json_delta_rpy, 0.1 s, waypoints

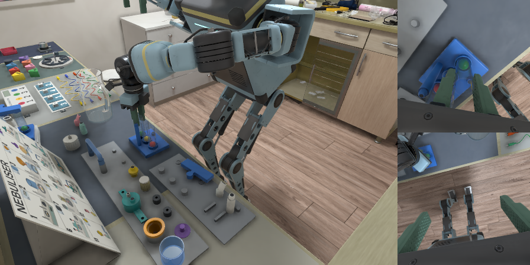R 396 -136 434, 0 0 -100, 0 -100 0, 110. L 511 15 90, -1 2 -100, -86 -50 0, 27. Base. Camera 835 755 613, -51 -62 -60, -78 63 0

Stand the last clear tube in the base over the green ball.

{"right": {"position": {"x": -0.2, "y": -0.2, "z": 0.1}, "rotation": {"roll": 0.0, "pitch": -0.2, "yaw": 0.0}}, "left": {"position": {"x": 0.0, "y": 0.0, "z": 0.3}, "rotation": {"roll": -0.3, "pitch": 0.2, "yaw": 0.2}, "grip": 0.33}, "base": {"forward": 0.7, "left": 0.7, "turn_left": 0.0}}
